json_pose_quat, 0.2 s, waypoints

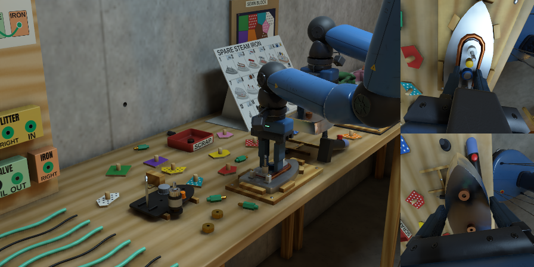R 500 -75 142, 0 0 -100, -98 -18 0, 90. L 466 145 56, -1 0 -100, -98 -18 1, 32. Base. Camera -308 1007 536, 73 -60 -33, -64 -77 -2
{"right": {"position": [0.500, -0.075, 0.142], "rotation": [0.000, 0.767, -0.641, -0.001], "gripper": 0.090}, "left": {"position": [0.466, 0.145, 0.056], "rotation": [0.002, 0.768, -0.641, -0.003], "gripper": 0.032}, "base": [0.000, 0.000, 0.000]}

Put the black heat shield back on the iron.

{"right": {"position": [0.499, -0.075, 0.143], "gripper": 0.080}, "left": {"position": [0.465, 0.145, 0.064]}}
